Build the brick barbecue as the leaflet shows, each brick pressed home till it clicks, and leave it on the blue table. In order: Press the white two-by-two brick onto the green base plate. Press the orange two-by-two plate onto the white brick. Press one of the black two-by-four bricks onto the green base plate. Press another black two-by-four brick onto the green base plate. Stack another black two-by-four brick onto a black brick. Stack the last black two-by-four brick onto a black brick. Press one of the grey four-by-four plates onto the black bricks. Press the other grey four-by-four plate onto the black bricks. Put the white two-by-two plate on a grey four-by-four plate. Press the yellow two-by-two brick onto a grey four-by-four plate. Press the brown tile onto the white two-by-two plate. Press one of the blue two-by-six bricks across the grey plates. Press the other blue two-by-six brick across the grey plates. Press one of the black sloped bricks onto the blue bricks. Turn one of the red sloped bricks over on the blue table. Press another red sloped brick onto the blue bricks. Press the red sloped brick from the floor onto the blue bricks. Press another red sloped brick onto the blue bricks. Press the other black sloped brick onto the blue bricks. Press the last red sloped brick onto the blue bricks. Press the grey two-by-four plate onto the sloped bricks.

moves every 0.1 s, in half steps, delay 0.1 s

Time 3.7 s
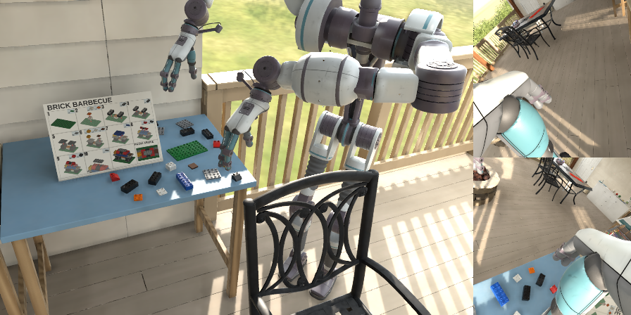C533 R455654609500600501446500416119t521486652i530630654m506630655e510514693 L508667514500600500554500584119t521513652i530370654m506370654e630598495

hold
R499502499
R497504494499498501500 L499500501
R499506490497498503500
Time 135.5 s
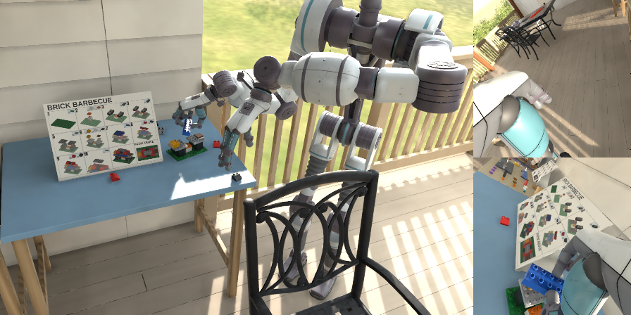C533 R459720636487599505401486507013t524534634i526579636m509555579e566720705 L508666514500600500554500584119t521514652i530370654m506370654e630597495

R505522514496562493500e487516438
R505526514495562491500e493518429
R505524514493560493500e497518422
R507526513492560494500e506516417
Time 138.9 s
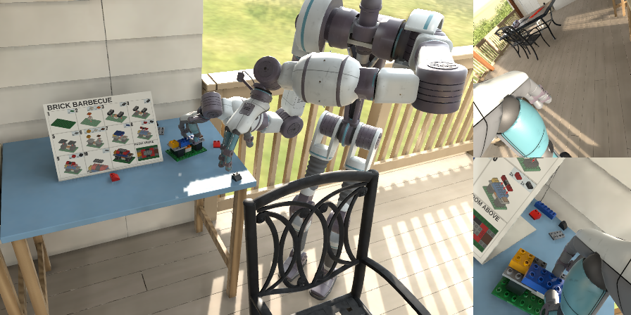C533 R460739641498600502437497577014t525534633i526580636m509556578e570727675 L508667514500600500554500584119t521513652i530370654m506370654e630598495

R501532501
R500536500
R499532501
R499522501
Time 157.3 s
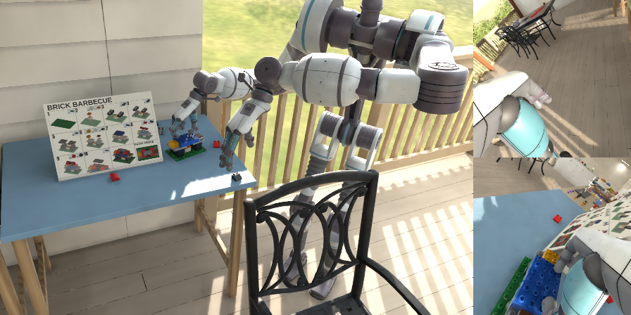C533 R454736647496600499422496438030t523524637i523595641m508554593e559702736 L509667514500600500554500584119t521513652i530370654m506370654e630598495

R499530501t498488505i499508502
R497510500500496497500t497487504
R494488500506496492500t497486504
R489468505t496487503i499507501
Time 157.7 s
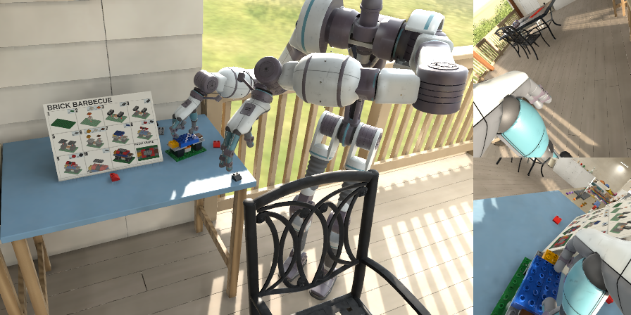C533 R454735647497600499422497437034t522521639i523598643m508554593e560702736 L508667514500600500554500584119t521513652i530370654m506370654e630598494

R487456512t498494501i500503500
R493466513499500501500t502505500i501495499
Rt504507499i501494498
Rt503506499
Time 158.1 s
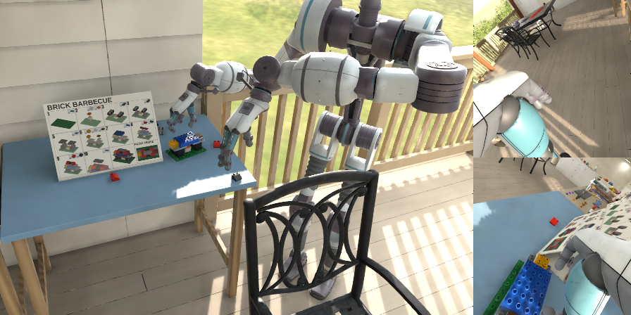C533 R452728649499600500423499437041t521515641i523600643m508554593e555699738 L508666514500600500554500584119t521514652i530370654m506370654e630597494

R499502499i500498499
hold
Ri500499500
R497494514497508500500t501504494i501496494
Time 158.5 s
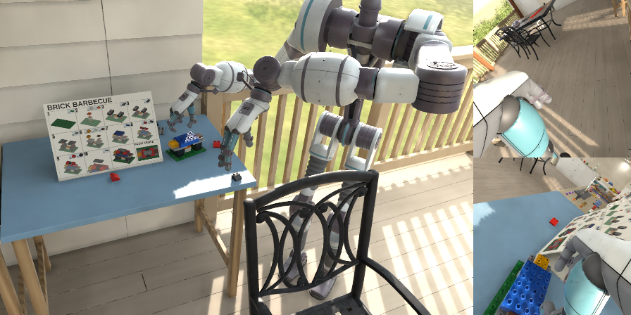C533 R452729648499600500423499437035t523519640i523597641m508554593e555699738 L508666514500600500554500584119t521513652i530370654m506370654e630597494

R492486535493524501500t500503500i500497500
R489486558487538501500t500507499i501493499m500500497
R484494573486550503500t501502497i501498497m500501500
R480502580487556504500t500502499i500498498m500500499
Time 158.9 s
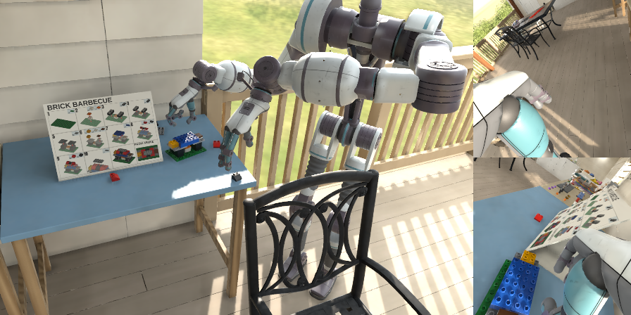C533 R450726656498600494412495453027t523525638i524591639m508554592e561702737 L508666514500600500554500584119t521513652i530370654m506370654e630597494

R479506582490558504500t501506499i501494498m500500497e565544443
R477506580496558504500t500499498i500501499m500500501
R474508580500558503500t500500499i500500499m500500501
R473510579503560500500t500496498i500505499m500500503
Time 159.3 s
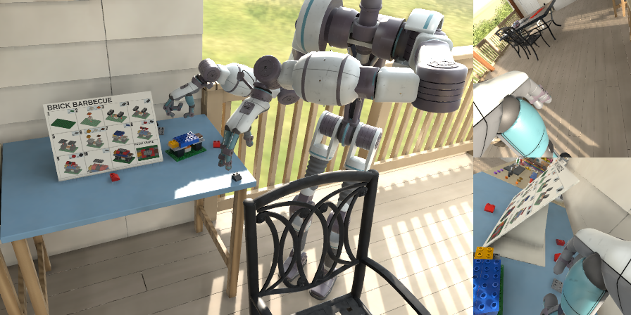C533 R445727673492599489401491492024t524527635i525589636m508554591e574710727 L508666514500600500554500584119t521513652i530370654m506370654e630597495

R470510579503560497500m500500501
R467510576501560496500i500502499
R465514573500560494500
R459520561499560496500
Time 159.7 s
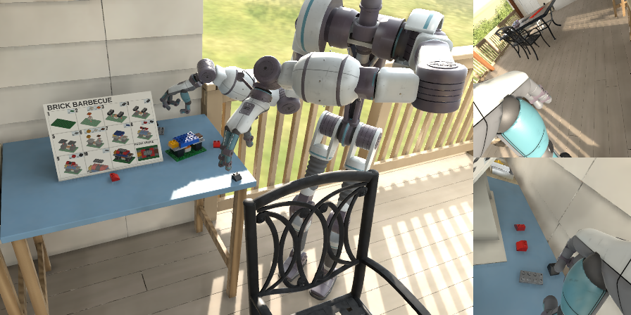C533 R439729689490599492406494533028t524525633i525592635m508554593e574717715 L508666514500600500554500584119t521513652i530370654m506370654e630597495

R448524544499558496500
R439528529503558494500e421516426
R430526517509560495500e404508429
R428528511511560492500
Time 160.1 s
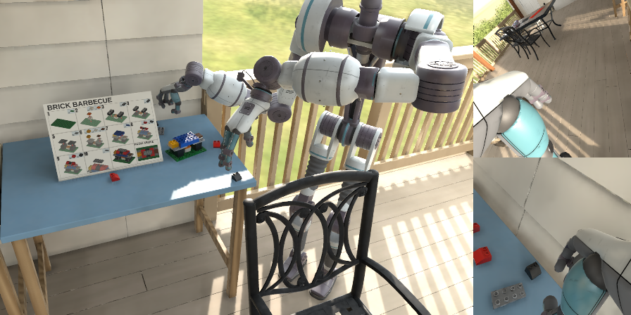C533 R429734697491599494426497568028t524524633i525592635m508554593e562721700 L508666514500600500554500584119t521513652i530370654m506370654e630597495

R425528506511558492500
R432528504510550490500
R448532503509540492500
R466526505507526496500
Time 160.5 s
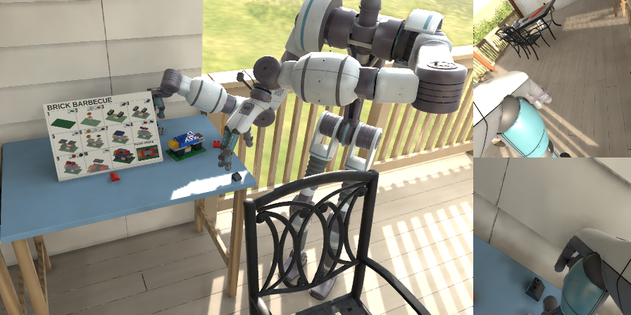C533 R415740699497600503456496590028t524524633i525592635m508554593e541720685 L508667514500600500554500584119t521513652i530370654m506370654e630597495

R484514501504512499500
hold
hold
hold
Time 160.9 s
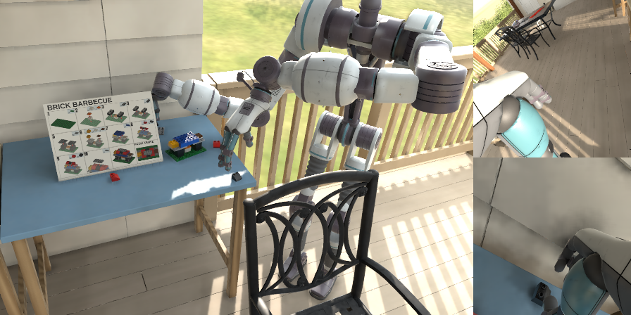C533 R412743700499600505464495593028t524524633i525592635m508554593e534718681 L508667514500600500554500584119t521514652i530370654m506370654e630598495

R499516499
R499530499501500499500
R499538499
R500534500
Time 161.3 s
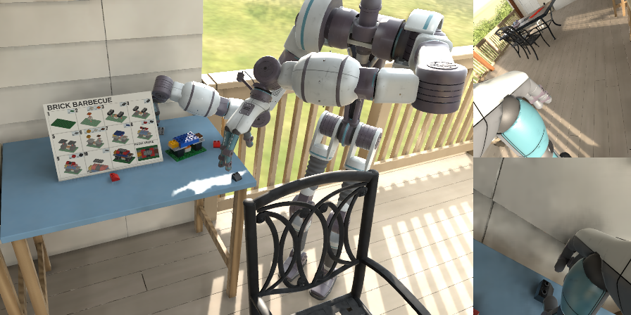C533 R412747699499600506464494593028t524524633i525592635m508554593e535718681 L508667514500600500554500584119t521513652i530370654m506370654e630598494

R500530500
R500524500501502501500
R500512500
hold
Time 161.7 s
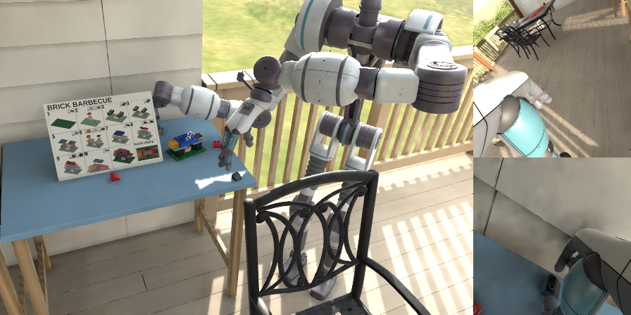C533 R412752699499600506465494593028t524524633i525592635m508554593e536719680 L508667514500600500554500584119t521514652i530370654m506370654e630598494

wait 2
Rt500502500i500497500
Rt500506500i500493500
Rt500509500i501491500
R501502501t500511500i501490501
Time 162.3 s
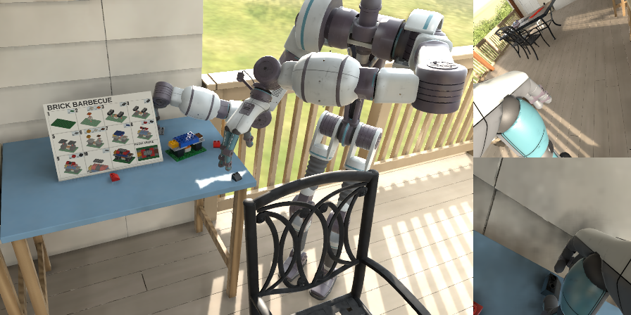C533 R412752700499600506465494593024t524527633i525589635m508554593e536719680 L508667514500600500554500584119t521513652i530370654m506370654e630598494

Ri501490501
Rt500502500i500499500
Rt501499498i501496497m500500498
Rt501505496i502491494m500499496
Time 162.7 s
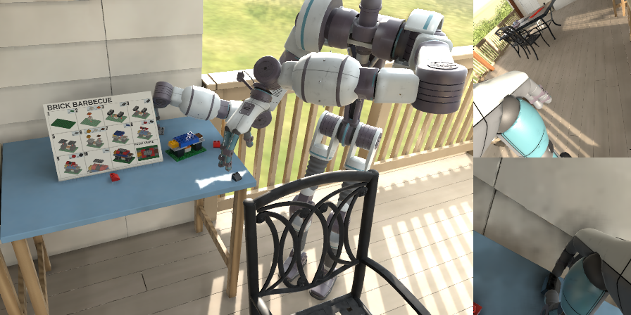C533 R412752700499600506465494593013t524534634i526581637m508554593e536719680 L508667514500600500554500584119t521513652i530370654m506370654e630598495

Rt501509495i502487493
Rt501510496i502489495m500500496
R500498500t501513495i503485495m500500496e500498508
R500494500m500500496
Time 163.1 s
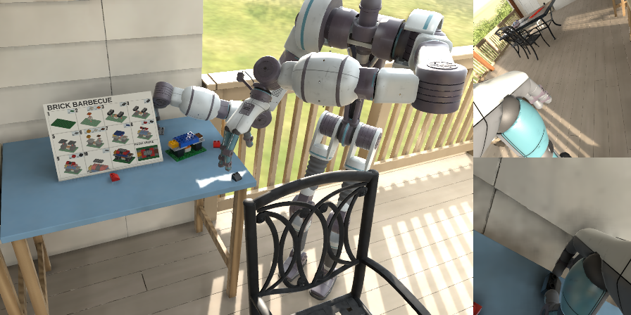C533 R412753700499600506465494593013t525533633i526580634m508554588e536719680 L508667514500600500554500584119t521513652i530370654m506370654e630598494

R500486500m500500496
R500474500m500500496
R500466500
R499464499m500500497
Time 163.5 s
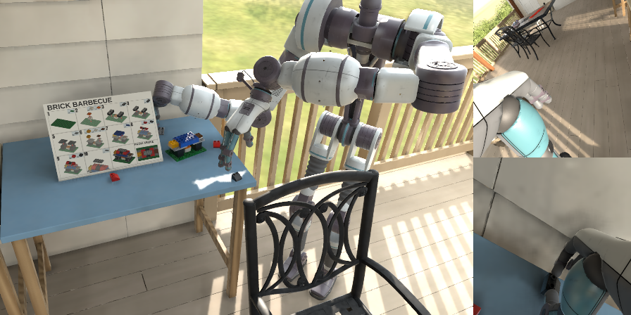C533 R412750700499600506465494593012t525534633i527580636m508554583e536719681 L508667514500600500554500584119t521513652i530370654m506370654e630598495

R500474500
Rm500501498
hold
Rm500502499
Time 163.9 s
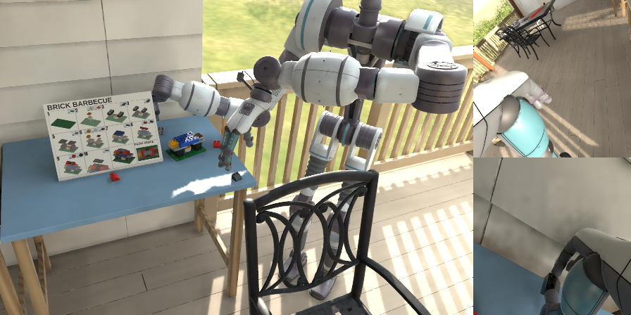C533 R412744700499600506465494593012t525534633i527580636m508554580e535718681 L508667514500600500554500584119t521513652i530370654m506370654e630598495

hold
R503484500496492501500
R508458500491476505500
R517440500486462508500
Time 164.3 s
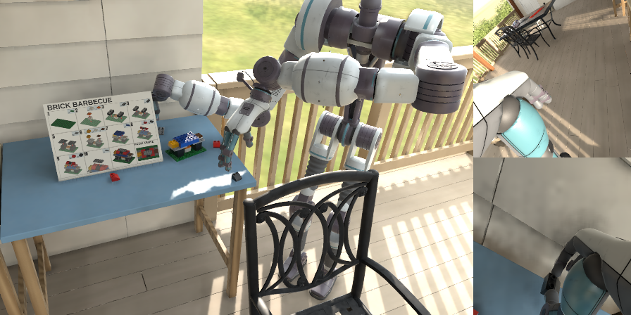C533 R413743699498600504461495592013t525534633i527580636m508556579e535718681 L508667514500600500554500584119t521514652i530370654m506370654e630598495

R524438496481452510500e549506553
R531444484483446508500
R540452464487440507500
R546460441494438506500
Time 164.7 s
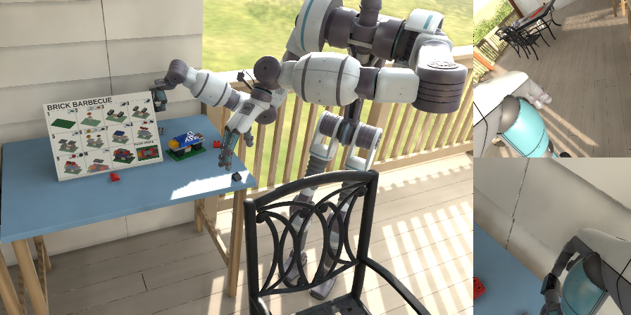C533 R417731697493599492433501574013t525534633i527580636m508556579e544719691 L508666514500600500554500584119t521513652i530370654m506370654e630597495

R551464426500438506500
R554468415504440507500
R557476412504440507500e551494550
R557482415504440507500
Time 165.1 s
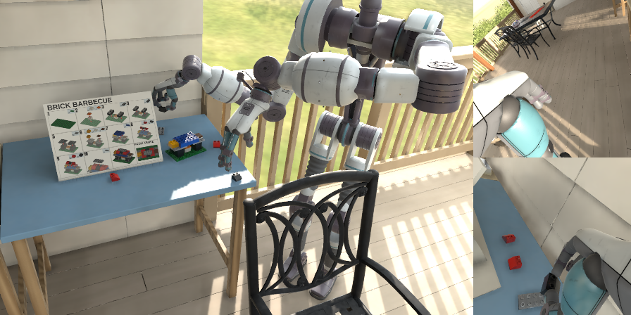C533 R428723681493599491408497539013t525534633i527580636m508556579e555720700 L508667514500600500554500584119t521513652i530370654m506370654e630597495

R555490416501438504500
R555498419500438503500
R552508422500438500500
R549516427503438500500
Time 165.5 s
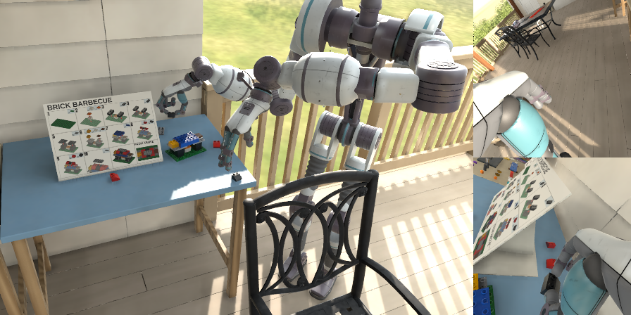C533 R439722665493599491400493498013t525534633i527580636m508556579e563717711 L508667514500600500554500584119t521513652i530370654m506370654e630597495

R548520432506438500500
R546524436506440500500
R545528440507442502500
R536534451507452502500
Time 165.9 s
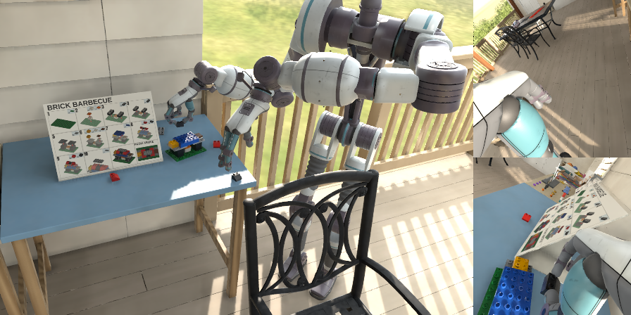C533 R449726652496600494410494457013t525534633i527580636m508556579e565712722 L508667514500600500554500584119t521513652i530370654m506370654e630597495

R525540468504468501500
R513538485501484501500
R504532496500494500500
R501520499
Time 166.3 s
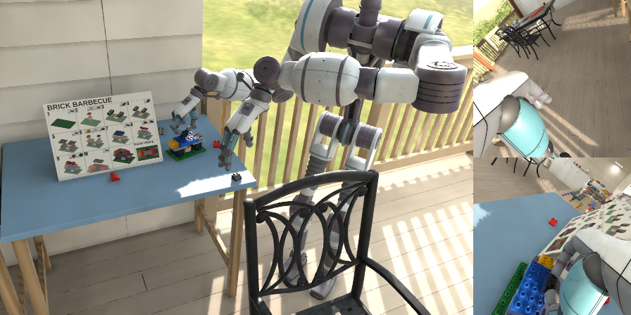C533 R453733646495600497421495439013t525534633i527580636m508556579e564709728 L508667514500600500554500584119t521513652i530370654m506370654e630597495

R500510500
Rt502512495i502485492
hold
hold
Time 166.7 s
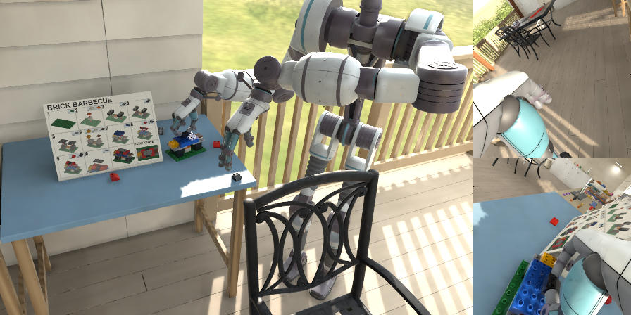C533 R453734646496600497421495439013t524534633i527580636m508556579e565709728 L508667514500600500554500584119t521513652i530370654m506370654e630598495

R500502500497500500500
R500498500497502500500
hold
R503500500499502501500
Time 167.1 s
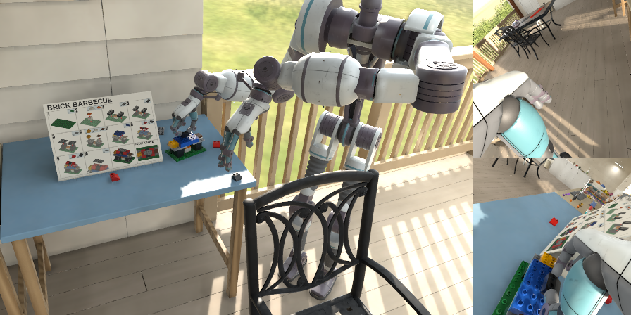C533 R453734646496600496420494440013t525534633i527580635m508556579e565709728 L508667514500600500554500584119t521514652i530370654m506370654e630598495

R503502500
R501506501
R500514500
R500522500
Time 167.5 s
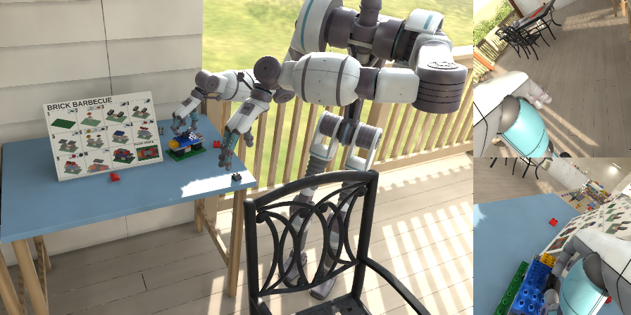C533 R454734646495600495420493440013t525534633i527580635m508556579e566709728 L508666514500600500554500584119t521513652i530370654m506370654e630597495

R499526501
R499526501
R499510501
R499502501
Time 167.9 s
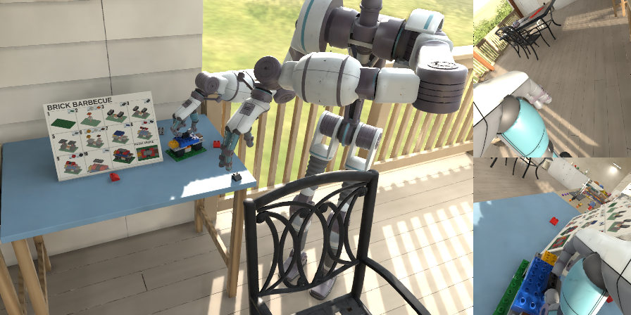C533 R454736646495600495420493440014t525534632i527581635m508556579e567709727 L508667514500600500554500584119t521514652i530370654m506370654e630598495

R500500500
R500500500
hold
hold
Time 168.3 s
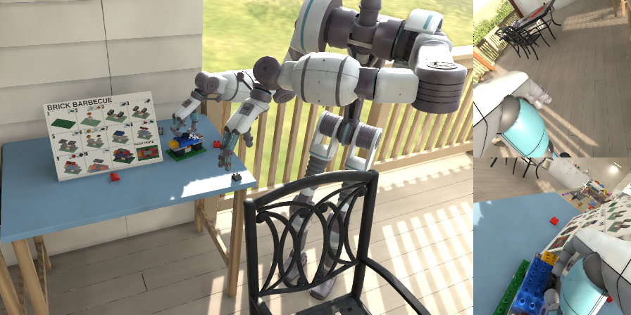C533 R454735646495600495420494440013t525534633i527580635m508556579e567709728 L508667514500600500554500584119t521514652i530370654m506370654e630598495

R500500500t500509497i501488496
R500498500t500503499i500496499
Rt500499500i501500500
R499498501i500501500
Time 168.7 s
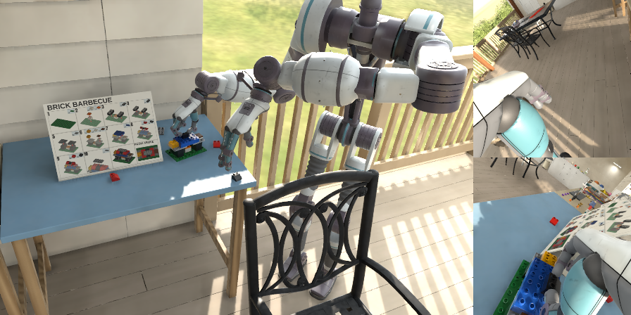C533 R454735646495600495420493440014t525534633i527581635m508556579e567709728 L508667514500600500554500584119t521513652i530370654m506370654e630597495

R499496501t500499500
R499490499t500499499i500501499
R494468494501504501500t500496500i500503499
R485450484501512501500t500493500i499508500m500499504
R460460461501530504500i498508500m500500507
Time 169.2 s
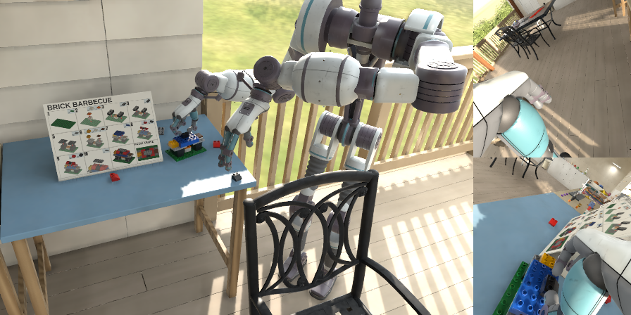C533 R453732646495600496420493441018t525531633i527583635m508556579e565709728 L508667514500600500554500584119t521513652i530370654m506370654e630597495

R436486437503546506500t499497500m500500507e457554380
R422502422503556509500i499502500m500500507
R418504418504560510500m500499506
R419508419505560511500m500499505
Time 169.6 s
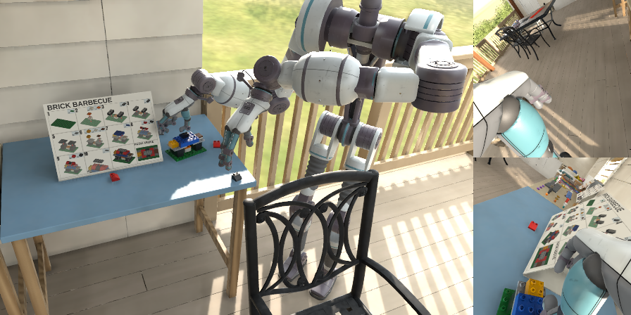C533 R442727635490600498407490465027t524526633i525591635m508555587e557718707 L508666515500600500554500584119t521513652i530370654m506370654e630597495

R421510421505560511500
R424516421505560511500m500500502
R422518419505560511500e446498349
R421522418505558511500e424480384
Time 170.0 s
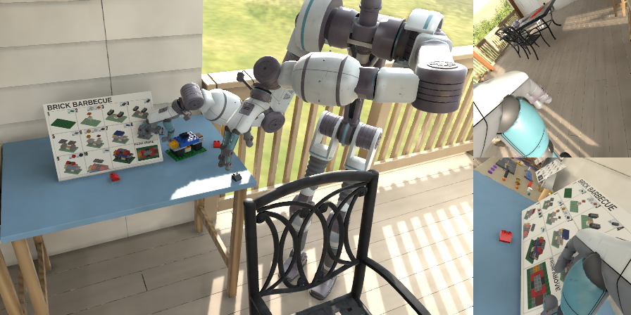C533 R426729620485599506401485506026t524526633i525591635m508554592e548723674 L508666514500600500554500584119t521514652i530370654m506370654e630597495

R419526419505558511500e419468390
R419530422505560511500e425458373
R422532422505558511500
R429534427505554511500
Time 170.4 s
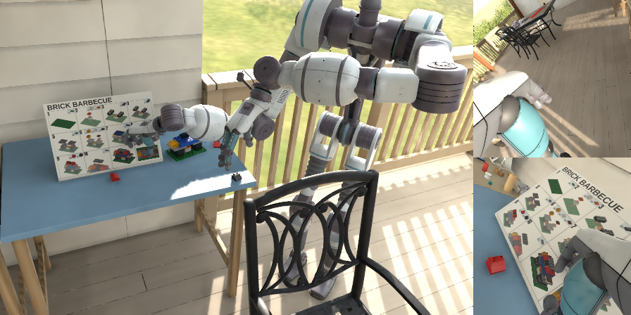C533 R409734604483597515413478545026t524526633i525591635m508555593e533717648 L508666514500600500554500584119t521514652i530370654m506370654e630597495

R433532431504550510500
R439530439503546509500
R446526449503540509500
R465518464503528506500e446422427
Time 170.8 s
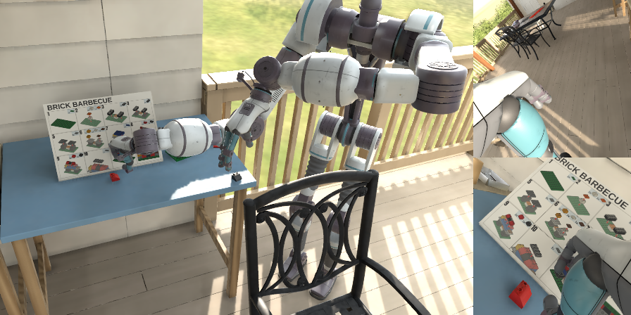C533 R396741591484596524436471572026t524526633i525591635m508555593e518702623 L508667514500600500554500584119t521514652i530370654m506370654e630598494

R486508483e477460461
hold
R501500501
hold
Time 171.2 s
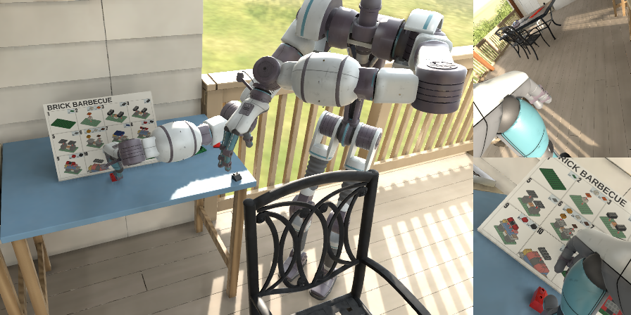C533 R391743586485595527447469579026t524526633i525591635m508555593e511692613 L508667514500600500554500584119t521513652i530370654m506370654e630598495

R499510499
R500526500
R500536500
R500538500
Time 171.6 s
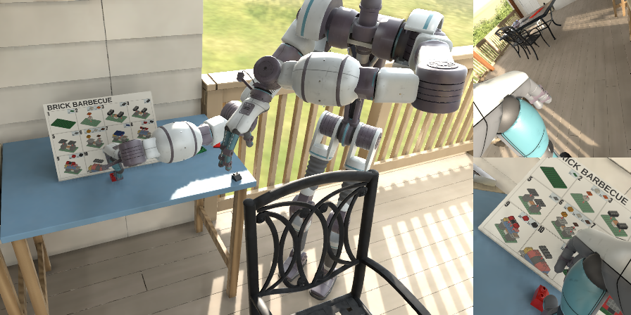C533 R391745586485595527446469578026t524526633i525591635m508555593e511692613 L508667514500600500554500584119t521514652i530370654m506370654e630598495

R500532500
R501526501
R501516501
R500508500
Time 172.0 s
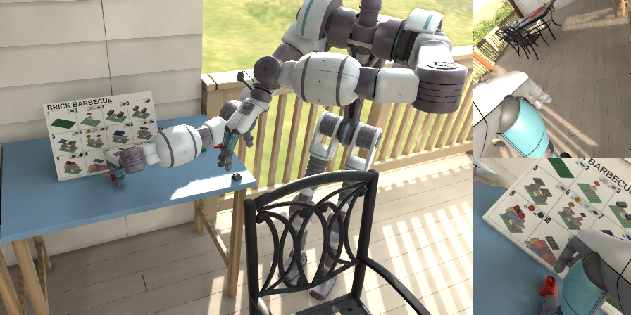C533 R391752587485595527446469578026t524526633i525591635m508555593e510691613 L508667514500600500554500584119t521513652i530370654m506370654e630597495

hold
hold
hold
Rt500504500i500496500
R499504501t500507500i501493500
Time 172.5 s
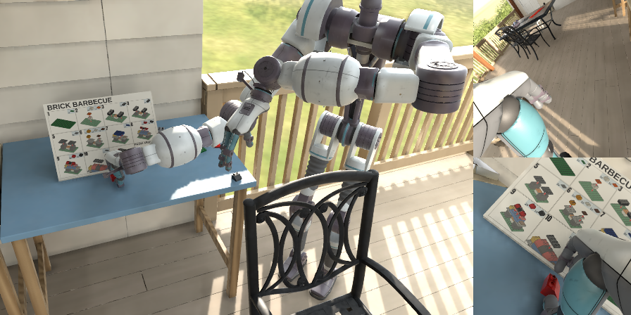C533 R391752587485595527446469578026t524526633i525591635m508555593e510691613 L508667514500600500554500584119t521513652i530370654m506370654e630598495

Rt500510500i501490500
R499504501t500510500i500495500
Ri500495500
Rt501495499i500499499
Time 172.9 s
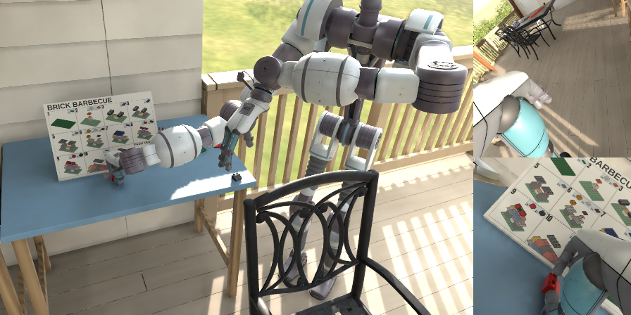C533 R391753586485595527446469578014t523534634i526583635m508555593e510691613 L508667514500600500554500584119t521514652i530370654m506370654e630598495

Rt501496498i501496498m500500498
Rm500499496
R500500500t501500500i500497500
R501494499t500502500i500497500m500500496
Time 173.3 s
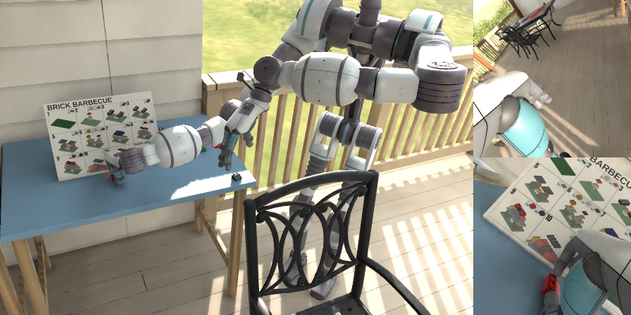C533 R391753587485595527446469578015t524531632i526580634m508554590e510691613 L508667514500600500554500584119t521513652i530370654m506370654e630598495

R501482499t500503500i500497500m500500496
R500470500t500504499i501495499m500500496
R499464501t500505499i501494498m500500496
R501468501t500505498i501493497m500500496
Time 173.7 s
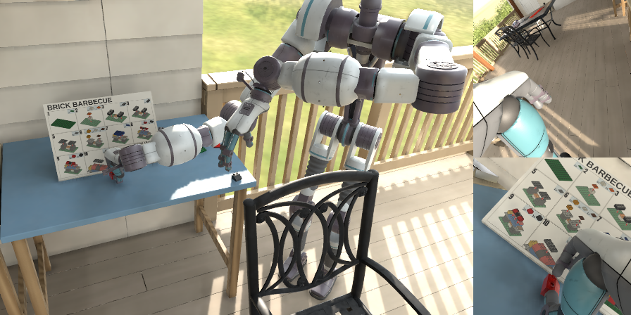C533 R391748586484595527446469578013t524533633i526580636m508554585e511692613 L508667514500600500554500584119t521513652i530370654m506370654e630597495

R501482501m500500496
R500494500m500500497
Rm500501497
hold
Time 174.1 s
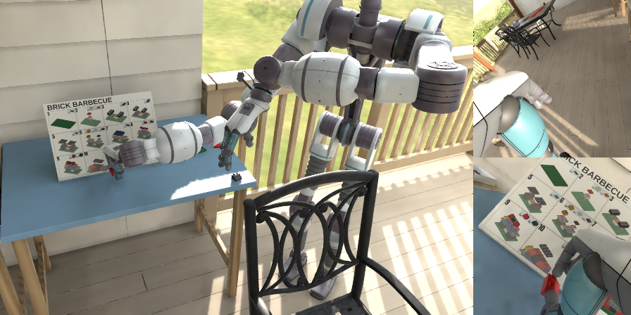C533 R391745587484595527446469578013t524533634i526580635m509554581e511692613 L508667514500600500554500584119t521513652i530370654m506370654e630597495

R500494500
R501470501501498501500
R503440506501496501500
R505416511500492503500
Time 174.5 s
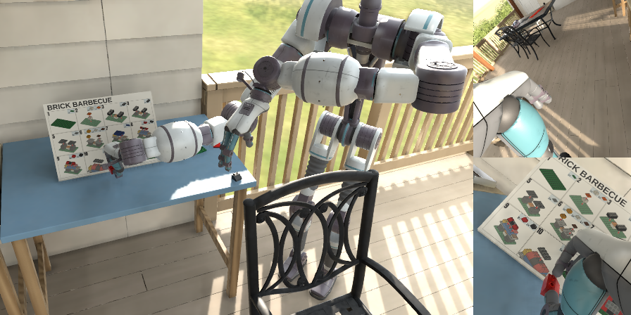C533 R391741587484595527446468578014t524533634i526580635m508555579e512693614 L508667514500600500554500584119t521513652i530370654m506370654e630598495

R511408520500486503500
R518406533499478504500
R523404547498468507500
R529408564497458508500
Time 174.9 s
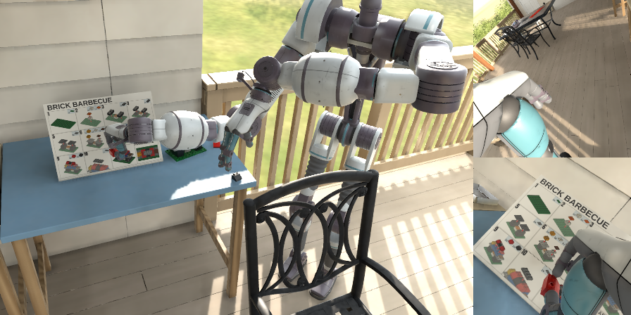C533 R393722591478595524438468571014t524533634i526580635m508555579e516699620 L508667514500600500554500584119t521513652i530370654m506370654e630598495

R534416576496448510500
R538422583494444511500
R541424586494442508500e540548642
R546430589492442500500e526532642
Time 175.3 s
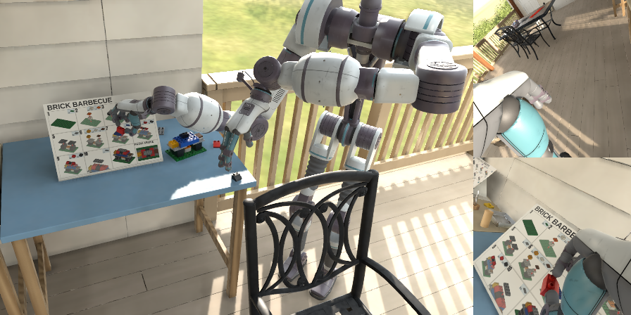C533 R400705606466593510418465546013t524533634i526580635m508555579e526713641 L508667514500600500554500584119t521513652i530370654m506370654e630598495

R552438586492442491500e516518635
R565464582499442487500
R576490574507442487500
R586520570511444492500
